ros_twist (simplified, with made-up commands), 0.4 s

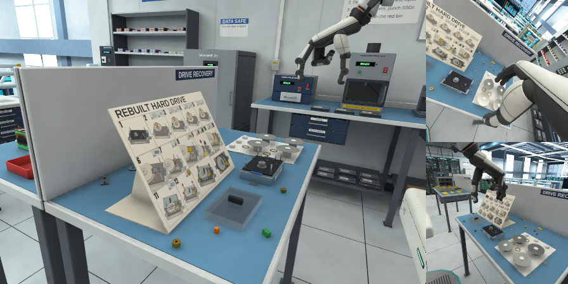R 432 -387 326, -1 2 -100, 100 -10 -1, 106, tips 22 2 177, 33 129 178, 9 131 178, -14 57 94, -30 55 85. Base. Camera 340 571 369, 44 -85 -31, -88 -47 4

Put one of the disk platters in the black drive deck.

twist: {linear: {x: 0.153, y: -0.038, z: -0.165}, angular: {x: 0.00, y: 0.01, z: -0.19}}
gripper: {position: 0.102}
thumb: {thumb_x: 0.000, thumb_y: 0.001, thumb_z: 0.000}
index: {index_x: 0.000, index_y: -0.001, index_z: 0.000}
middle: {middle_x: 0.000, middle_y: 0.001, middle_z: 0.000}
ring: {ring_x: 0.000, ring_y: 0.000, ring_z: -0.003}
little: {little_x: -0.001, little_y: 0.000, little_z: 0.001}
cmd_vel: {linear: {x: 0.000, y: 0.000}, angular: {z: 0.000}}
